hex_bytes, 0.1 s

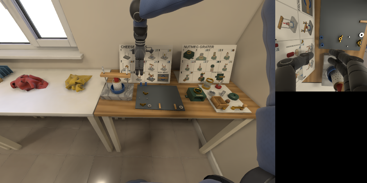R 14 382 642, 0 100 0, -7 0 -100, 45, tips 0 -35 177, 15 33 178, -15 33 178. Base. Head -6 42. Camera 1349, 0 68 74, 100 0 0

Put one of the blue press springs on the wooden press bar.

8117FE8C1800800800B38800800800800800800800800800800800800800800
